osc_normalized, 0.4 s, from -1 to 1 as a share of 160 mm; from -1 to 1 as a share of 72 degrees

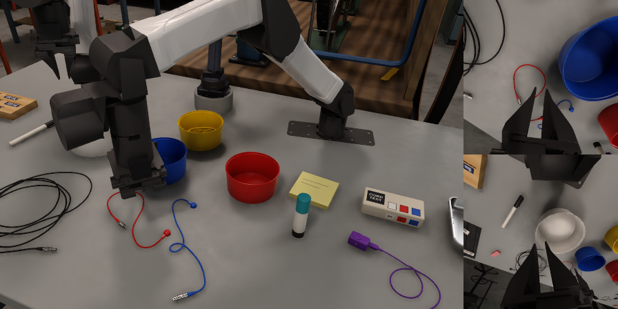R 204 -267 148, 12 2 -99, -54 84 -5, 17. L 383 -41 32, 2 1 -100, -60 80 -1, 17. Camera 828 221 456, -80 -16 -58, -21 98 2

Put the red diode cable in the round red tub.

[0.000, -0.003, 0.000, -0.001, 0.001, -0.003, 0.55, -0.025, 0.022, -0.078, 0.006, 0.007, 0.000, 0.54]
